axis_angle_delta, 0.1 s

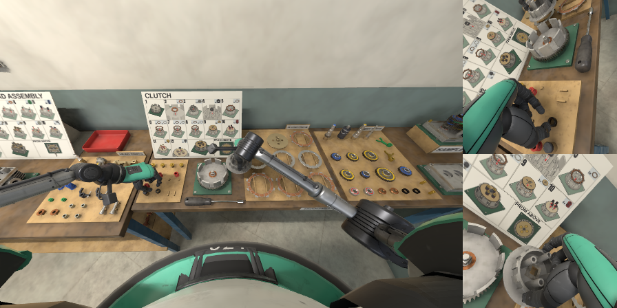R 448 -55 95, 0 -1 -100, 100 -4 0, 47, tips 16 6 125, 16 91 125, 6 45 63, -10 42 56, -22 42 51. L 370 282 49, 0 0 -100, -61 79 0, 7, tips 16 -30 123, 16 -61 124, 6 -43 72, -10 -40 65, -21 -39 58. Base. Head -3 51. Camera 80 -4 595, 62 -3 -78, -5 -100 0

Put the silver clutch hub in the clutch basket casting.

right position: -1.5 5.3 0.1; rotation: 0.12 0.54 0.83 0.6; gripper: 3.2; thumb: 0.4 4.6 -1.1; index: 0.3 -4.8 -1.2; middle: 0.0 0.0 0.0; ring: 0.0 0.0 0.0; little: 0.1 -0.1 0.1
left position: 0.0 0.0 0.0; gripper: 1.5; thumb: -0.1 0.5 0.2; index: -0.2 -0.7 0.2; middle: 0.0 0.0 0.2; ring: 0.0 0.0 0.2; little: 0.0 0.1 0.1
base: 0.0 0.0 0.0
head: -0.1 -0.1
